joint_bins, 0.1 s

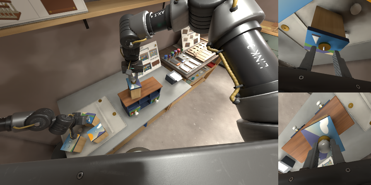R joints 115 -5 -121 85 -59 27 -1, 537 -3 369, 1 0 -100, -2 100 0, 26. L joints 64 66 -109 129 -31 -57 -61, 403 353 158, 50 1 -86, 8 100 6, 40. Torso joints 909. Base. Camera 123 -6 796, 59 -5 -81, -8 -100 0

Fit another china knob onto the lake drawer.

124 130 135 126 119 124 165 1 138 133 131 122 114 153 104 92 128 128 128 128
